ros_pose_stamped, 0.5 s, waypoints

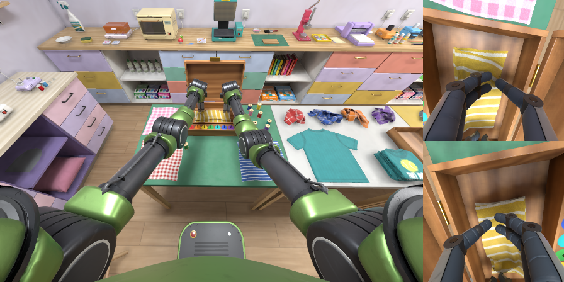R 827 -99 859, 7 0 -100, -100 5 -7, 5, tips 0 -12 145, 12 10 146, -12 10 146. L 840 67 860, 7 0 -100, 100 4 7, 5, tips 0 12 145, 12 -11 147, -12 -10 146. Base. Head 0 55. Camera 109 0 1533, 57 0 -82, 0 -100 0
right_pose: {position: {x: 0.8269, y: -0.0988, z: 0.8595}, orientation: {x: -0.688, y: 0.725, z: -0.024, w: 0.024}}
right_gripper: {position: 0.0047}
right_thumb: {thumb_x: 0.0000, thumb_y: -0.0116, thumb_z: 0.1453}
right_index: {index_x: 0.0115, index_y: 0.0102, index_z: 0.1461}
right_middle: {middle_x: -0.0115, middle_y: 0.0102, middle_z: 0.1465}
left_pose: {position: {x: 0.8397, y: 0.0666, z: 0.8604}, orientation: {x: 0.694, y: 0.719, z: 0.026, w: 0.024}}
left_gripper: {position: 0.0050}
left_thumb: {thumb_x: 0.0000, thumb_y: 0.0116, thumb_z: 0.1453}
left_index: {index_x: 0.0115, index_y: -0.0107, index_z: 0.1467}
left_middle: {middle_x: -0.0115, middle_y: -0.0103, middle_z: 0.1464}
base: {forward: 0.0000, left: 0.0000, turn_left: 0.000}
head: {pan: -0.002, tilt: 0.961}

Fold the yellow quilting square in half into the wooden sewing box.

right_pose: {position: {x: 0.8311, y: -0.0977, z: 0.8510}, orientation: {x: -0.688, y: 0.725, z: -0.025, w: 0.025}}
right_gripper: {position: 0.0052}
right_thumb: {thumb_x: 0.0000, thumb_y: -0.0121, thumb_z: 0.1452}
right_index: {index_x: 0.0115, index_y: 0.0106, index_z: 0.1463}
right_middle: {middle_x: -0.0115, middle_y: 0.0105, middle_z: 0.1466}
left_pose: {position: {x: 0.8438, y: 0.0658, z: 0.8543}, orientation: {x: 0.694, y: 0.719, z: 0.026, w: 0.024}}
left_gripper: {position: 0.0052}
left_thumb: {thumb_x: 0.0000, thumb_y: 0.0121, thumb_z: 0.1457}
left_index: {index_x: 0.0115, index_y: -0.0102, index_z: 0.1470}
left_middle: {middle_x: -0.0115, middle_y: -0.0103, middle_z: 0.1468}
head: {pan: -0.002, tilt: 0.960}
